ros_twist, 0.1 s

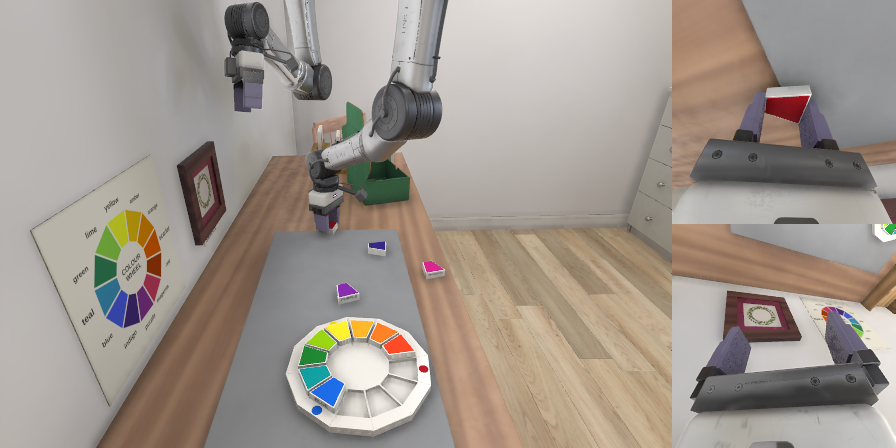R 260 -88 368, 22 19 -96, 15 96 22, 94. L 89 -46 32, 0 0 -100, 92 39 0, 43. Base. Camera 603 768 514, -49 -74 -45, -82 57 -4

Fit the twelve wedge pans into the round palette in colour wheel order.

right_twist: {linear: {x: 0.000, y: 0.000, z: 0.000}, angular: {x: 0.00, y: 0.00, z: 0.00}}
right_gripper: {position: 0.094}
left_twist: {linear: {x: 0.000, y: 0.004, z: 0.059}, angular: {x: 0.00, y: 0.00, z: 0.00}}
left_gripper: {position: 0.038}
cmd_vel: {linear: {x: 0.000, y: 0.000}, angular: {z: 0.00}}
